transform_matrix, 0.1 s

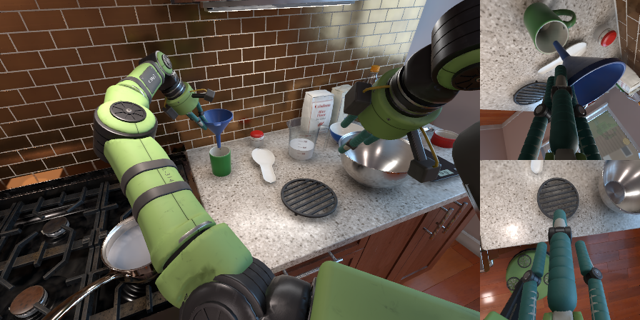R 395 120 336, 57 30 -77, 81 -38 45, 46. L 540 553 220, 45 -21 -87, 77 59 25, 8. Camera -31 149 552, 74 36 -57, 41 -91 -3
right matrix: 0.153 0.810 0.566 0.395 0.875 -0.377 0.302 0.120 0.459 0.449 -0.767 0.336; gripper: 0.046
left matrix: -0.457 0.767 0.451 0.540 0.779 0.590 -0.213 0.553 -0.429 0.255 -0.867 0.220; gripper: 0.008

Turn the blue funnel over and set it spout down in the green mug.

right matrix: 0.153 0.809 0.567 0.394 0.876 -0.377 0.301 0.120 0.458 0.451 -0.766 0.336
left matrix: -0.456 0.767 0.452 0.540 0.780 0.589 -0.213 0.552 -0.430 0.255 -0.866 0.188; gripper: 0.000
